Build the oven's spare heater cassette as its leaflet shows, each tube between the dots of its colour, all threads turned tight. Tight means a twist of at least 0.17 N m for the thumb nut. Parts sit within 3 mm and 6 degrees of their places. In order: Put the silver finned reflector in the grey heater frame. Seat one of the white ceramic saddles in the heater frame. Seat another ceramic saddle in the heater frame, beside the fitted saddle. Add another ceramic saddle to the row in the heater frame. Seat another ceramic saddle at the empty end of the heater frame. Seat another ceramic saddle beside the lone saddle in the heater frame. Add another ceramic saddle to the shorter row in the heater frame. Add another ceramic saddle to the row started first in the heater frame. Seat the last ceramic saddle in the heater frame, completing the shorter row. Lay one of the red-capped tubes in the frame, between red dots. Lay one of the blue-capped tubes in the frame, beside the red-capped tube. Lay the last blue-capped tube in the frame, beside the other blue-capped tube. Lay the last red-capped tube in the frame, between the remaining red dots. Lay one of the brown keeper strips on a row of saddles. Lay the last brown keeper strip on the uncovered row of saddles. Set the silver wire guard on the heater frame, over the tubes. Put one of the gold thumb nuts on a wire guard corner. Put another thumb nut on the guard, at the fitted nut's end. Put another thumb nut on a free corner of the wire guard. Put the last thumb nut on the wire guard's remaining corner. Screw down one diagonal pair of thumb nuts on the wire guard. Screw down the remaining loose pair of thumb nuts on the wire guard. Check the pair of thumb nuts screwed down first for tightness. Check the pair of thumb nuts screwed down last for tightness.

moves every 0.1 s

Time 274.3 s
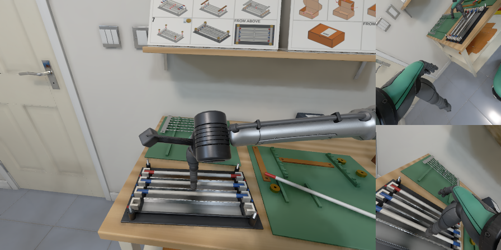C530 R509577329498599512506489599096t515488623i524606624m506606625r490540566l479539559e591518282 L400547261500600500458500409096t515512623i521394624m504394625r487393622l472396602e387539168 E494514

R525500497499503500500t500515501i500485501m500489500
R540499495499505501500t500515501i500485501m500487500
R549499493498507501500t500513500i500487500m500487500e540506473
R555500492498508501500t500513500i500487500m500488500e541509467
R556500492498507501500t500514500i500488500m500488500e540512463
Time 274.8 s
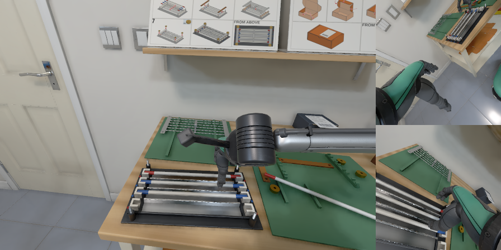C530 R529578326498599510516491598064t515508624i524585625m506589625r490540566l479539559e607522271 L399548261500600500458500409096t515512623i521394624m504394625r487393622l472396602e387539168 E494514

R556501492498507501500t500513500i500488500m500488500e538516460
R555500493498508501500t500511500i500488500m500488500e534518458
R555500493498508500500t500509500i500489500m500488500e529520457
R556499493498508500500t500508500i500495500m500488500e525522455
R556499492498508500500t500502500i500496500m500495500e521522454
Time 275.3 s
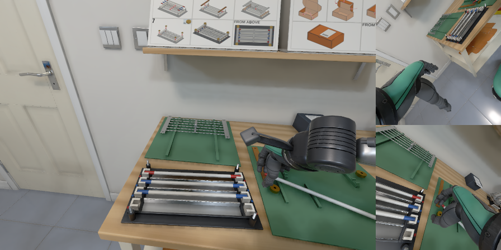C530 R558578321497600507529494595030t515524624i524568625m506571625r490540566l479539559e624532248 L400548261500600500458500409096t515512623i521394624m504394625r487393622l472396602e387539168 E494514

R556500492498508501500t500503500m500496500
R555500493498507501500i500497500m500499500
R555500493498507501500t500507498i499496499m500497499r500500498l500500498
R554500493499508500500t500501500i500499500m500499500r499500500l500499500e503520462
R551503493498508500500i500501500e501518469
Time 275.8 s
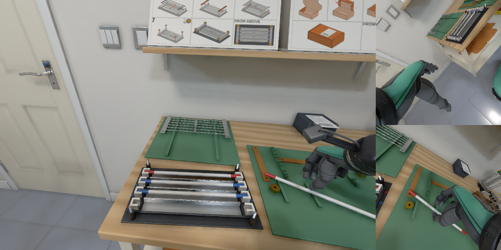C530 R586578317496600505542497591020t515530623i523564625m506566625r490540565l479539558e629543225 L400547261500600500458500409096t515512623i521394624m504394625r487393622l472396602e387539168 E494514

R534510496498508500500r500500501l500500501e500512482
R517517498498508500500
R505513500499505500500
hold
hold
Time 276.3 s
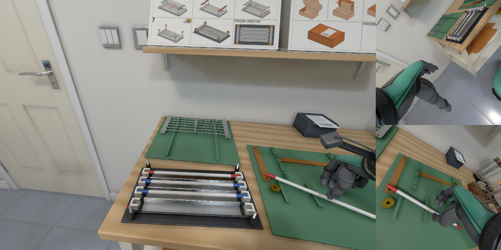C530 R596583315496600502551500586024t515527624i524566625m506566625r490540566l479539559e629546220 L400547261500600500458500409096t515512623i521394624m504394625r487393622l472396602e387539168 E494514

hold
hold
R500506500
R500512501501499500500
R501516500
R500515500
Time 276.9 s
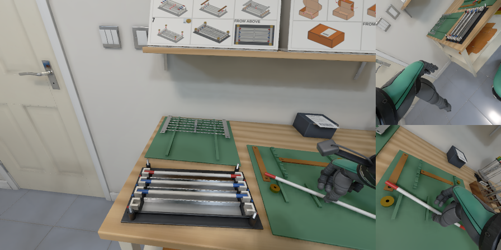C530 R596588316496600503550499586024t515527624i524566625m506566625r490540566l479539559e629546219 L400547261500600500458500409096t515512623i521394624m504394625r487393622l472396602e387539168 E494514

R500509500
R500503500
hold
Rt500503500i500498500m500498500
Rt500506500i500495500m500495500
hold
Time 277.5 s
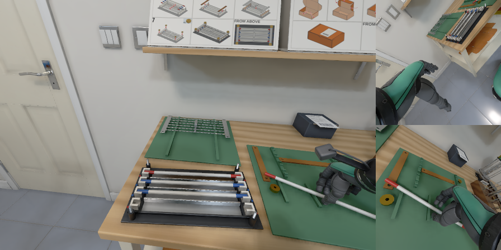C530 R596589316496600503550499586020t515529624i524564625m506565625r490540566l479539559e629546219 L400547261500600500458500409096t515512623i521394624m504394625r487393622l472396602e387539168 E494514

Rt500505500i500495500m500495500
Rt500504500i500495500m500495500
Rt500504500i500495500m500495500
Rt500505500i500495500m500495500
Rt500500499i500495500m500495500
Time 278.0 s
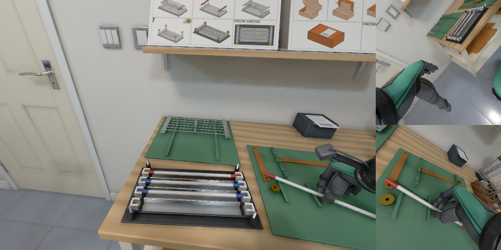C530 R596589316496600503550499586008t515535625i524557626m506558626r490540566l479539559e629546219 L400547261500600500458500409096t515512623i521394624m504394625r487393622l472396602e387539168 E494514

Rt500504498i499498499m500499499
Rt501509497i499497498m500497498r500500498l500500498
R500498500t501514496i499497498r500500497
R500489500m499496497l501500497
R498479499i499494498m499495497r500500497
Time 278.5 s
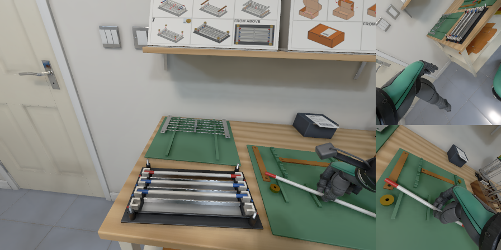C530 R596588316496600503550499586006t515537624i524557625m507558625r490540564l479539557e629546219 L400547261500600500458500409096t515512623i521394624m504394625r487393622l472396602e387539168 E494514

R486474498500498499500t501510497r500500497l501501498
R473475497500496499500l501500498
R459484496499494499500r500500497l500500498
R451494496499493498500
R447500495499492498500m500495498r500500497l500500498
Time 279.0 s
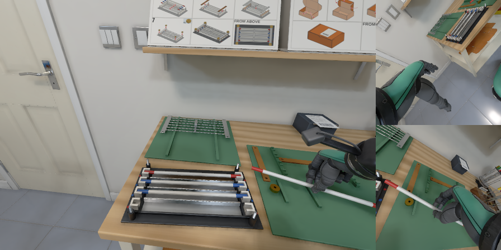C530 R581578314497600503544499590006t515536624i524557625m506557625r490540560l479540554e629541228 L400547261500600500458500409096t515512623i521394624m504394625r487393622l472396602e387539168 E494514

R446500495500492499500
R446500494500492499500
R447500494500492499500r499501498l500501499e485477544
R447500495499492499500e480474546
R447499495499492498500e475473545
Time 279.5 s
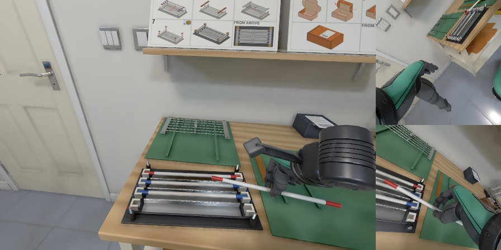C530 R553579312500600502531498595006t515536624i524557625m506558625r490540557l479540552e623531250 L399548261500600500458500409096t515512623i521394624m504394625r487393622l472396602e387539168 E494514

R447501495499492498500r500502499l500501499e469475546
R447500495500492499500
R446498495500492499500
R446499494500492499500
R447500494499492499500e454486534
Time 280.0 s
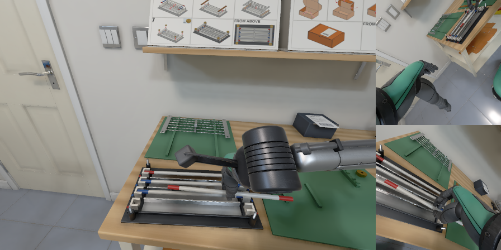C530 R525579310503600501517498599006t515536624i524557625m506558625r490542556l478541551e604519273 L400547261500600500458500409096t515512623i521394624m504394625r487393622l472396602e387539168 E494514

R451501495499492499500e458487527
R465505497500493499500
R481509498500494500500
R493509499500496500500
R498505500
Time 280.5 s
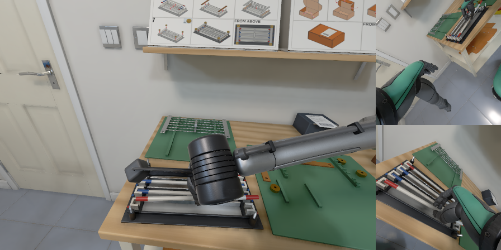C530 R510582308505600501506499600006t515536624i524557625m506557625r490542556l478541551e590517282 L400547261500600500458500409096t515512623i521394624m504394625r487393622l472396602e387539168 E494514

hold
hold
hold
hold
hold
R498499499500501502500
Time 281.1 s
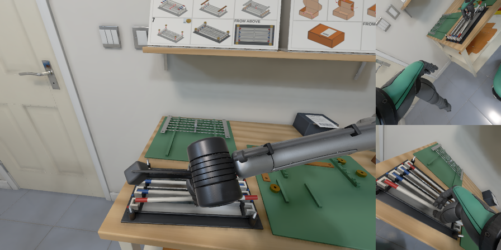C530 R510582308505600501505499600006t515536624i524557625m506557625r490542556l478541551e590517282 L400547261500600500458500409096t515512623i521394624m504394625r487393622l472396602e387539168 E494514

R497499498499502503500
R498501499499501503500
R499504500
R500507500
R500509499
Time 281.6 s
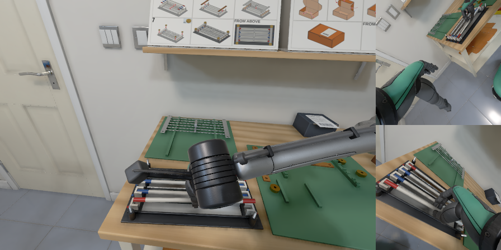C530 R508584308501600500507500600006t515536624i524557625m506557625r490542556l478541551e590519282 L400547261500600500458500409096t515512623i521394624m504394625r487393622l472396602e387539168 E494514

R498506499
R496503500
R497503501501500502500
R499505500501500504500
R501504499
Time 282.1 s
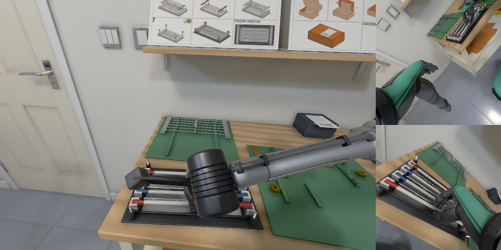C530 R507586308500600501507499600006t515536624i524557625m506557625r490542556l478541551e590520283 L400547261500600500458500409096t515512623i521394624m504394625r487393622l472396602e387539168 E494514

R502502500500500502500t501508498i499495499m500496499
R501501500t500503499i500498499m500499499
Rt500499500i500501500m500501500
Rt500499500i500502500m500502500
Rt500498500i500502500m500502500
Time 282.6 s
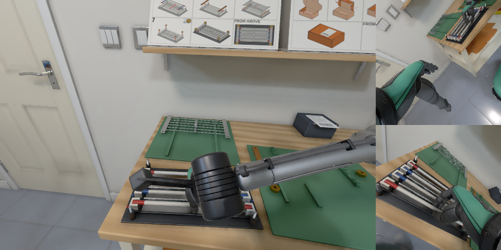C530 R508587308497600501507499600009t515535624i524558625m506559625r490542556l478541551e591521282 L400547261500600500458500409096t515512623i521394624m504394625r487393622l472396602e387539168 E494514

Rt500498500i500503500m500503500
Rt500497500i500505500m500504500
Rm500503500
Ri500505500
hold
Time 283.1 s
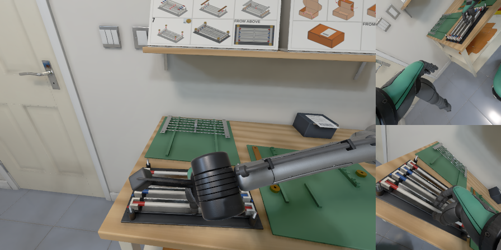C530 R508587308497600501507499600015t514532624i524560625m506562625r490542556l478541551e591521282 L400547261500600500458500409096t515512623i521394624m504394625r487393622l472396602e387539168 E494514

Ri501504501
Ri501503501
hold
hold
R500491500
R500481500e501489496
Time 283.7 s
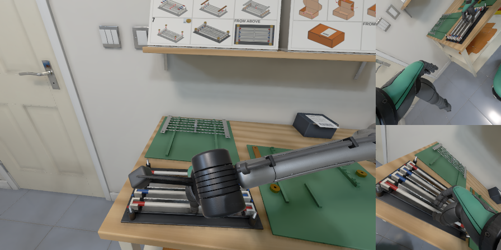C530 R508585308497600501507500600017t515531624i525565625m506563625r490542556l478541551e591521282 L400547261500600500458500409096t515512623i521394624m504394625r487393622l472396602e387539167 E494514

R500476500i499500500r500499502l500499501
R500478499t500499500i499499500r500499504l501497503
R500486499l501498505
Ri500499500r500499506
hold
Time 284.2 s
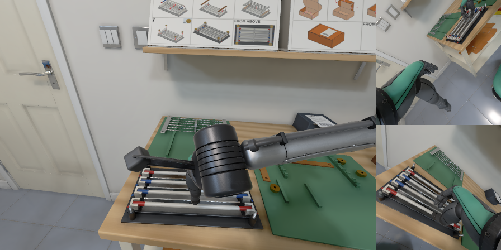C530 R508577308497600501507499600018t514530624i524564625m506563625r490541562l479539556e592517280 L400547261500600500458500409096t515512623i521394624m504394625r487393622l472396602e387539168 E494514

Rr500499505l500500502
Rr500500501
Rt501495501i500506502m500497498l500500502
Rt500483503i498520503m499486486
Rt500469501i495532501m499482469r500500501
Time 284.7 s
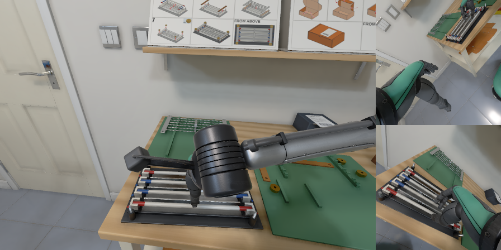C530 R508578308497600501507499600029t515521627i523576628m506554617r490540564l478539558e592517280 L400547261500600500458500409096t515512623i521394624m504394625r487393622l472396602e387539168 E494514

Rt500465498i495534497m499485458l500500501
Rt500472496i493523495m501494465r500500502
Rm501500481
Ri497504498m501500493
Rm500500497l501500501
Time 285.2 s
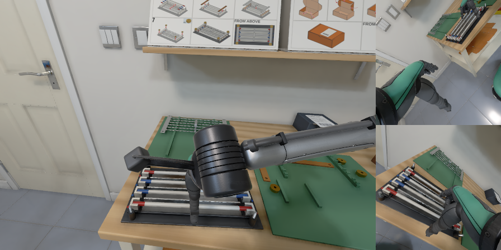C530 R508578308497600501507499600070t515488623i515602625m506544576r490540566l478539559e592517280 L400547261500600500458500409096t515512623i521394624m504394625r487393622l472396602e387539168 E494514

R502500501t500502501i499497501
R512500505t500508501i499492500
R524500511500501499500t501511501i500489500
R538499517t500514501i500491498
R547499521500501500500i500491490e539511471
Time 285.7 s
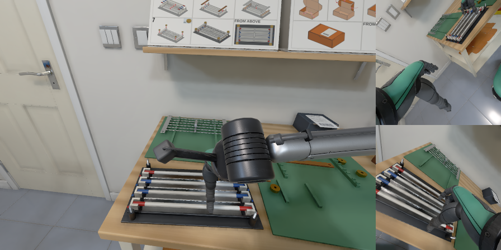C530 R519578313498600501508500600050t515501626i515589625m506544574r490540566l479539560e600519276 L400547261500600500458500409096t515512623i521394624m504394625r487393622l472396602e387539167 E494514

R552500523500501500500i501488482e541513466
R553499524t500501497i501489484e537513464
R553499524501501500500t501504494i502490491
R552499524501502500500t501509486
R553500524t501511484i501495500
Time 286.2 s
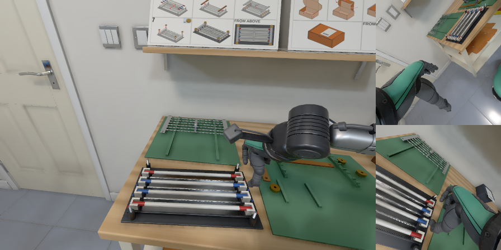C530 R547577325498600501510499600032t516511616i517573608m506544574r490540566l479539560e618527258 L400547261500600500458500409096t515512623i521394624m504394625r487393622l472396602e387539168 E494514

R553500524500501499500t500510487i500496500
R553500524501501499500t501509493
R552499524501502499500t499499501
R553499524t500502499i501496498m500500498r500500498l500500498
R553499524t500503499i500500499m501500500r499500500l500500499
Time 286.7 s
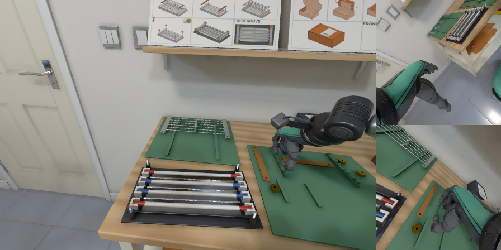C530 R575577337499600502512498599022t516519608i517568607m506544573r490540565l479539559e625534245 L400547261500600500458500409096t515512623i521394624m504394625r487393622l472396602e387539168 E494514

R553500524501501500500t501505498i500501500m500500501r499500500l499500500
R552499524501502500500t500501499i499501501m500500501r500500501l500500501
R553500524t500501499i500498500m500500499r500500499l501500500
R551501523501501499500t501500500i500499500m500500499r501500500l501500500e500498501
R544509520501501499500t500503499i500498499r500500499l500500499e500498503
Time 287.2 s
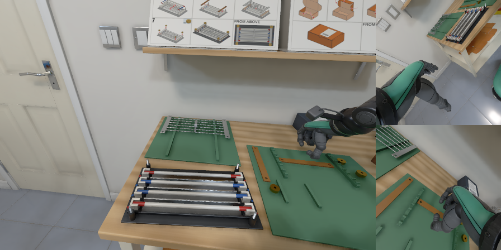C530 R602578349499600503514497599019t517522606i517568607m506544573r490540566l479539559e626536243 L400548261500600500458500409096t515512623i521394624m504394625r487393622l472396602e387539168 E494514

R533518516501502499500t501501501i500502501m500500501r500500501l500500501e499499504
R519525509t500501500
R507524503501501499500i500502501
R500516500
R499506499501501500500
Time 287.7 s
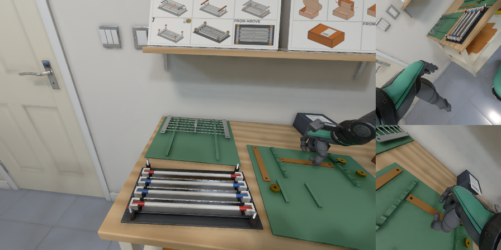C530 R609588352500600504516496599018t517524606i517570608m506544574r490540566l479539560e626536244 L400547261500600500458500409096t515512623i521394624m504394625r487393622l472396602e387539168 E494514

hold
R500500500
hold
hold
hold
R501506499
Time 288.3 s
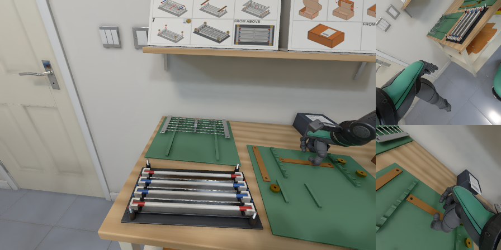C530 R609588352500600504516496599018t517524606i517570608m506544574r490540566l479539560e626536244 L400547261500600500458500409096t515512623i521394624m504394625r487393622l472396602e387539168 E494514

R501513498501500499500
R501518498
R500517499t500502501i500497500
R500511500t500505501i500495500
R500504500t500505500i500495500
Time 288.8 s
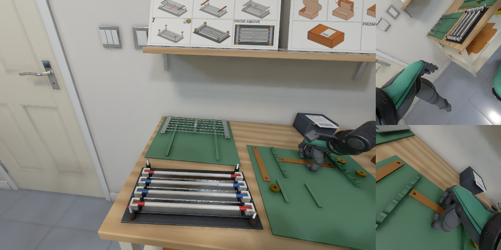C530 R609595352501600505516495599014t517526606i517567608m506544574r490540566l479539560e626537244 L400547261500600500458500409096t515512623i521394624m504394625r487393622l472396602e387539168 E494514

Ri501495500
Ri501495500
Ri501495500
Rt500502501i500495500
Rt501503501i500497500
Rt501501500i500499499r500500499l500500499
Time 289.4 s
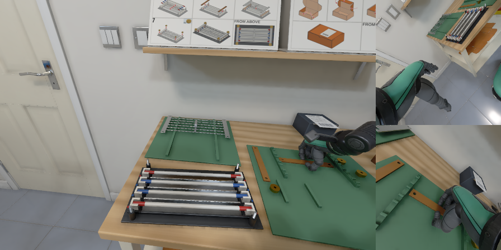C530 R609595352501600505516495599008t517529607i518561608m506544574r490540566l479539560e626537244 L400547261500600500458500409096t515512623i521394624m504394625r487393622l472396602e387539168 E494514

Rt501503499i501497498m500500498r500500498l500500498
Rt501505497i501494496m500500497r500500497l501500497
Ri501494497r500500497
R500501500t500505498i501492497m500500497r500500497l501501497
R500498500m500500497r500500497
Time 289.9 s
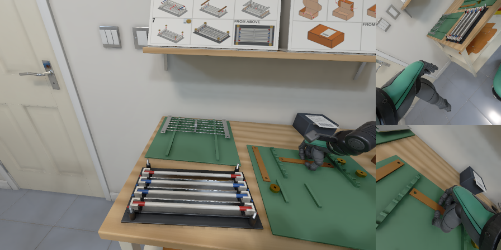C530 R609595352501600505516495599007t517531606i518562608m506544571r490540562l479540556e626537244 L400547261500600500458500409096t515512623i521394624m504394625r487393622l472396602e387539168 E494514

R500493500m500500497r500500497l500500498
R500484500m500500497r500500497l500500498
R499476499500499500500
R492470496500494500500t500505497m500500497r500501497l500501498
R482470491500488500500
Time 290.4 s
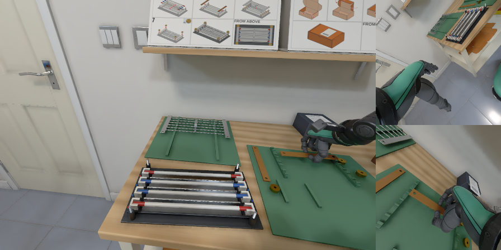C530 R607585351501600505511495599007t518531607i518561609m506544566r490540559l479540553e626536243 L400547261500600500458500409096t515512623i521394624m504394625r487393622l472396602e387539168 E494514

R469480485500478500500m500500497r500501498l500501498
R459491480500469500500
R454498477499465500500m500501498r500501499
R453500476499465500500
R452500476500465500500
